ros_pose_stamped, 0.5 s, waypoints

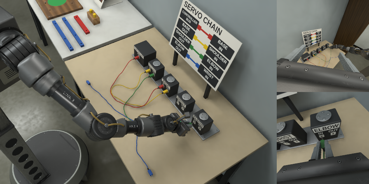R 534 -723 61, 73 -22 -64, -29 -96 0, 13. L 400 38 653, 41 -87 -29, -91 -41 -5, 110. Camera -145 -1010 1199, 46 42 -78, 68 -73 0
right_pose: {position: {x: 0.5340, y: -0.7228, z: 0.0610}, orientation: {x: 0.897, y: -0.131, z: 0.417, w: 0.061}}
right_gripper: {position: 0.0129}
left_pose: {position: {x: 0.4000, y: 0.0378, z: 0.6531}, orientation: {x: 0.666, y: -0.449, z: 0.512, w: 0.304}}
left_gripper: {position: 0.1100}

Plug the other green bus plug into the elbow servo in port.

right_pose: {position: {x: 0.5554, y: -0.7296, z: 0.0606}, orientation: {x: 0.897, y: -0.131, z: 0.417, w: 0.061}}
right_gripper: {position: 0.0000}
left_pose: {position: {x: 0.4005, y: 0.0378, z: 0.6530}, orientation: {x: 0.666, y: -0.449, z: 0.512, w: 0.304}}
